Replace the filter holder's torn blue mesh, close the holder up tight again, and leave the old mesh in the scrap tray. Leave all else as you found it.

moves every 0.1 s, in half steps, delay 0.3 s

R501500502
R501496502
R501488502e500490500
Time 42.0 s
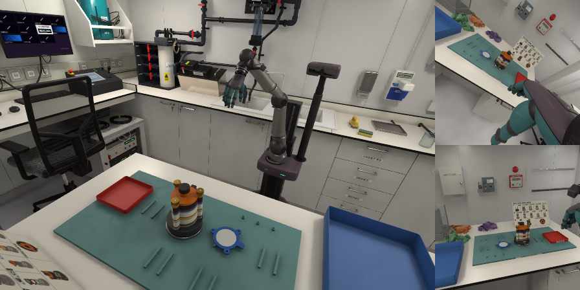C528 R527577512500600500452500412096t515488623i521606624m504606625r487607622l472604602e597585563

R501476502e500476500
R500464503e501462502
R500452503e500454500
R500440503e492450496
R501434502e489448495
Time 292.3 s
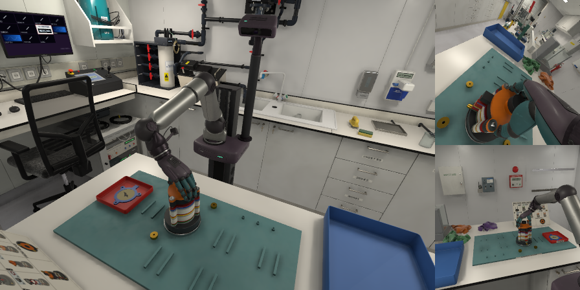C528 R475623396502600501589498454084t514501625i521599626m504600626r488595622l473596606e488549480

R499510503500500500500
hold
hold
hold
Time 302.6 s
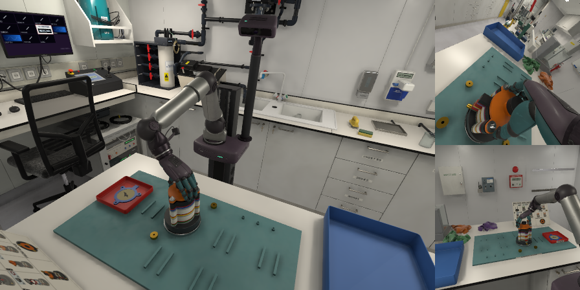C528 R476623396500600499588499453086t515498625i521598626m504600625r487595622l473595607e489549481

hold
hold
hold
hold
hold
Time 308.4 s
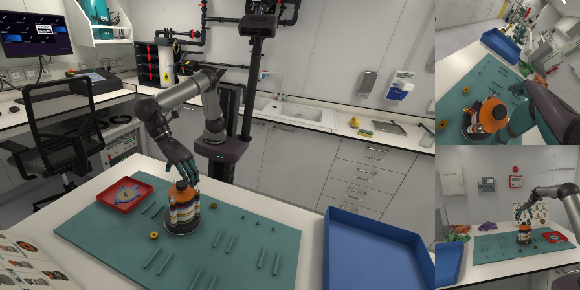C528 R476607396500600499588499453096t515488623i522605625m503606625r487607621l472604602e489546484

Ri499501500
Ri498501500m500487500r500495501
Ri496501499m501461491r500469499l502485506
Ri495500500m502443468r502439477l505454502
Ri496501499m502453454r503442451l507437478
Rm502477460r500468450l505453454
Rl501481458
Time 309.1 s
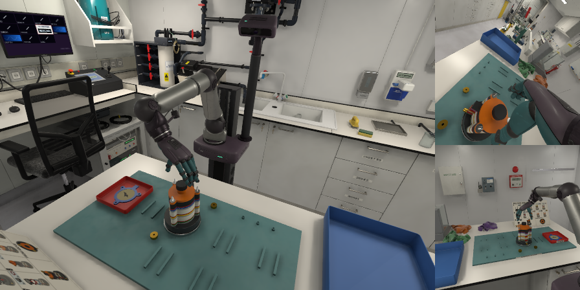C528 R476607396500600499588499453088t515488623i519604625m504579621r488587622l473595606e489546484

Rr501500489l501499477
Rr501499496l500501493
Rr500500498l501500498
Rr500500499l500500499
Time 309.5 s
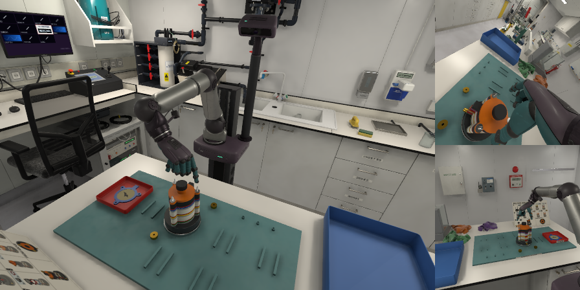C528 R476607396500600499588499453072t515488623i516606624m506544575r489541569l478539564e489546484

Rr500500499
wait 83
R495500498t500501501i499498501
R489502493500502500500t500504501i499496501
R482506487
R479506484500504500500t500504501i500495501
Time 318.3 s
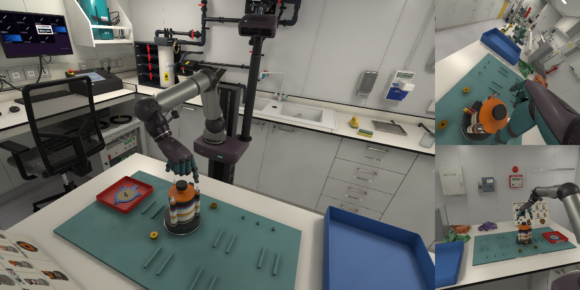C528 R476607396500600499588499453072t515488623i515606623m506544575r490540566l478539560e489546484

R476506481500504500500t500505502i500494502m500500499l501500499
R476508481500504500500t501513503i501485503m500500497r500500498l501500498
R476508481500504500500t500503500i500496500m500499500r500501500l501500500
R478508481500504500500m500500501r500500501
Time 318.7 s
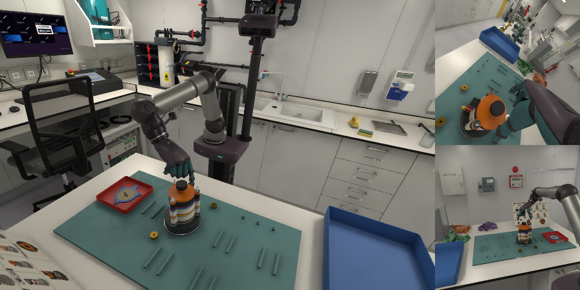C528 R473608393500600500588500452065t515492624i515600625m506544575r490540566l478539560e488548482

R476508481500504500500t500497498i500504498r500500501l500500501
R476506481500504500500t500501499i500498499
R476506481500504500500t500503500i500496500
R478506481t500505500i500494500
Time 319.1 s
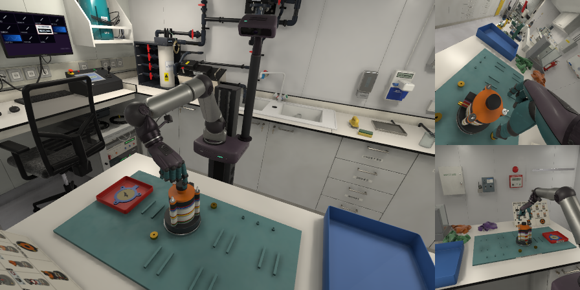C528 R469609389500600500587500450056t515498625i515594626m506543574r490540566l479539560e485552478

R478508481500504500500t500505500
R476508481t500509500i500495500
R476508481500504500500t500504500i500496500
R477508483500504500500t500504500i500495500
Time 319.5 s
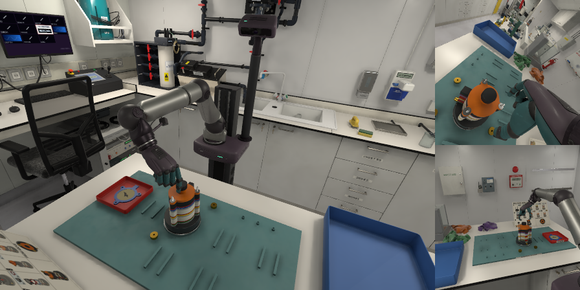C528 R466611386500600500586500448050t515501625i515589625m506544575r490540566l479539560e482556475

R476508481498504501500t500503500i500496500
R476508481498504501500t500504500i500495500
R476508481i500496500
R476510481500504500500t500509500i500495500
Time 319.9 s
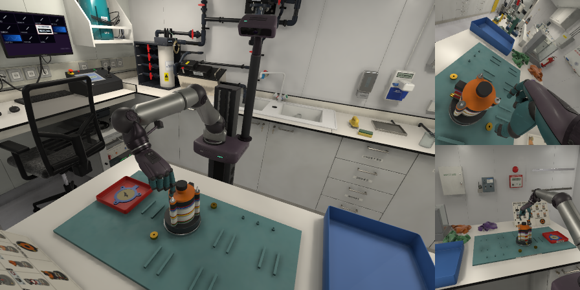C528 R462612382500600501584500446041t515507625i515584625m506544575r490540566l479539560e479560471

R476512481500504500500t500503500i500496500
R478518482500504500500t500508500i500495500
R478534482500504500500t500503500i500496500
R479554484t500504500
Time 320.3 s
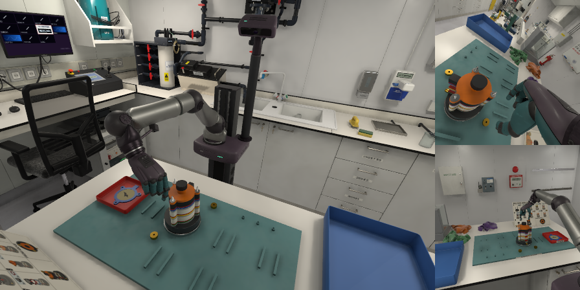C528 R458614379500600500583500445032t515514625i515578625m506544575r490540566l479539560e476566468

R486588490i500497500e499530481
R492620496t501512498i501488498m500500498r500500498l500500498
R498640501t500505499i500495499m500500499r500500499l500500499
R499642503t500499500i500503500r500500501l501500500
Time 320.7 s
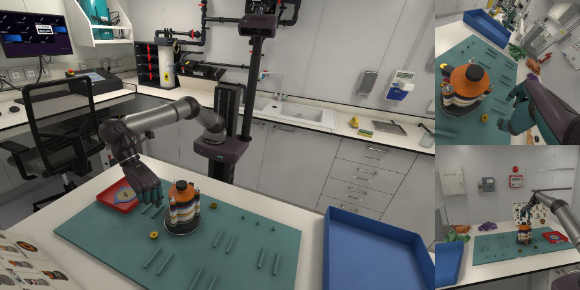C528 R454620375500600500582500443026t515518625i515574625m506544575r490540566l479539560e472572465

R500614504t499495501i499507501m500500501r500500501l500500501
R500582504
R501544504
hold
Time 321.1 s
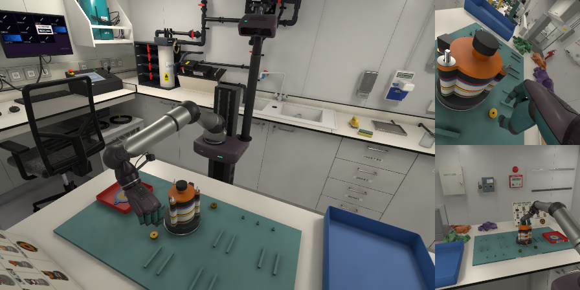C528 R454642375500600501582500443020t515523624i516571625m506544574r490540566l479539559e473576462

hold
hold
hold
hold
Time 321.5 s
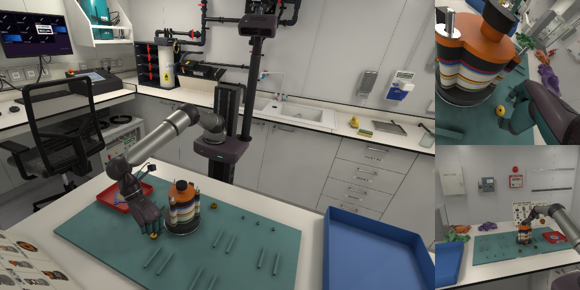C528 R454650375500600500582500443023t515520625i515573625m506544574r490540566l478539560e473578461

hold
R499512503
R499526503500502500500t500502500
R499536503t500507499i500496499m500500499r500500499
R499534503t500506500i500496500m500500501r499500500
R499524503498500501500t500511500i500489500m500500501r500500501
Rt500503501i500490501m500500501r500500501
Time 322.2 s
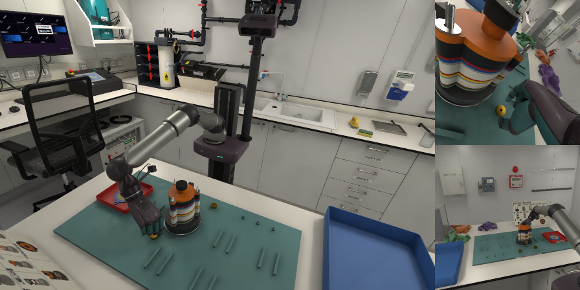C528 R454652375500600500582500443023t515521625i515573625m506544574r490540566l478539560e473579461

Rt500504500i500496500
Rt500503499i500498499m500500499r500500499
Rt501509497i501493497m500500497r500500498l501501498
Rt501514496i502487496r500500497
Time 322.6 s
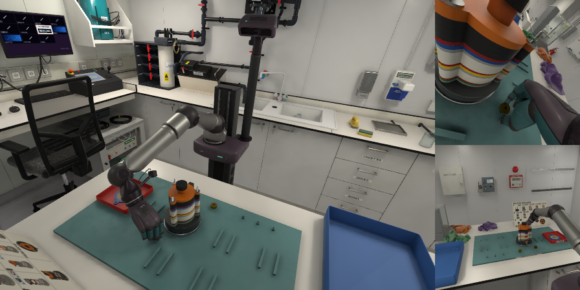C528 R454657375500600500582500443011t515529625i515566626m506544575r490540566l478539560e472580461

Rm500500497r500500497l501500497
Rt501514496i502486496m500500497r500500497l501500497
Rm500500497r500500497
Rm500500497r500500497l500500498
Rm500500497r500500497l500500498
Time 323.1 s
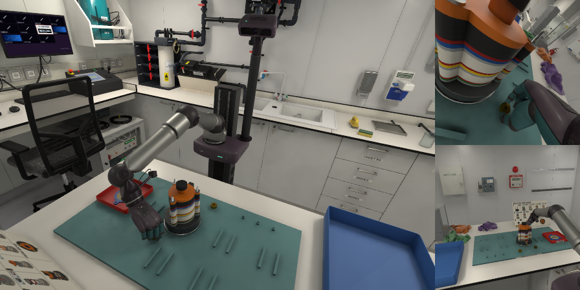C528 R454657375500600500582500443009t515530624i515565625m506544572r490540564l479540557e472580460

hold
Rm500500497r500501497l500501498
hold
Rm500500497l500501498
R500496504
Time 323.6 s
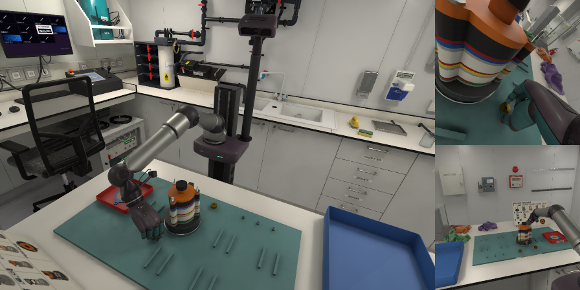C528 R454657375500600500582500443009t515530624i515565625m507544567r490540559l479540554e472580461

R500486504m500501498r499501499l500501499
R499468503
R501434502
R501400502r500502499e510476509
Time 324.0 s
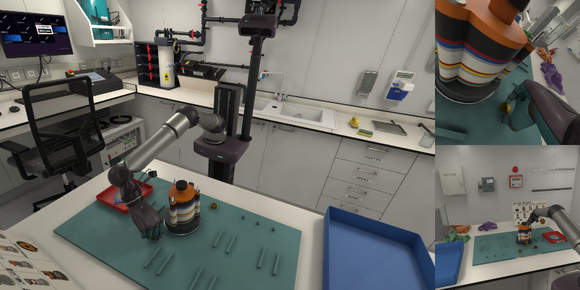C528 R454657375500600500582500443009t515530624i515565625m507544564r490541557l478541552e472580461

R501370502
R501352504
R504344505500498500500
R507344508500492500500
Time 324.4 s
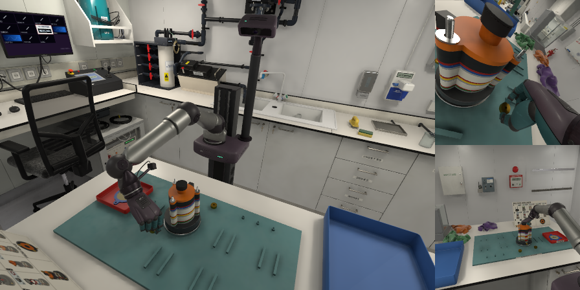C528 R454646375500600500582500443010t515530624i515565625m507545563r490542556l478542551e473577462

R528368511500476500500
R548396518502460499500
R567422524502448499500
R566446528500448500500
